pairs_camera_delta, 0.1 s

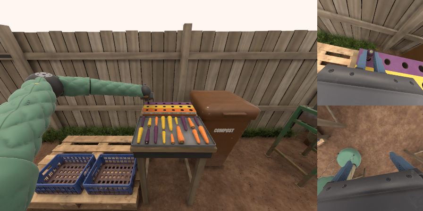R 668 115 218, 0 89 46, 98 10 -19, 110. L -96 -59 975, 1 21 98, 100 0 -1, 19. Base. Head 12 27. Camera 498, 0 -89 -46

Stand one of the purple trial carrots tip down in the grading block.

R: position x=+0 y=+0 z=+0 | L: position x=+0 y=+11 z=+6 grip=-5 | base forward=+0 left=+0 turn_left=+0.0
